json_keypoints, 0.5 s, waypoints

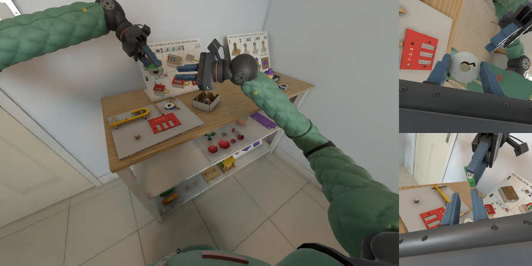R 630 22 242, 34 93 -14, 77 -19 61, 20. L 678 112 247, -38 -61 -69, -63 -38 68, 53. Base. Camera 144 -6 412, 72 -6 -69, -8 -100 0
{"right": {"points": [588.5, -89.1, 258.7, 614.2, 26.4, 230.1, 645.1, 18.6, 254.7]}, "left": {"points": [724.0, 185.9, 330.4, 655.5, 98.7, 272.0, 701.3, 126.2, 222.6]}, "base": [0.0, 0.0, 0.000]}

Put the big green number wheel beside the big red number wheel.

{"right": {"points": [588.4, -89.7, 258.8, 614.0, 25.8, 230.1, 644.9, 18.0, 254.7]}, "left": {"points": [733.4, 149.6, 307.8, 641.5, 77.9, 263.5, 684.5, 87.0, 211.7]}, "base": [-0.1, 0.0, 0.000]}
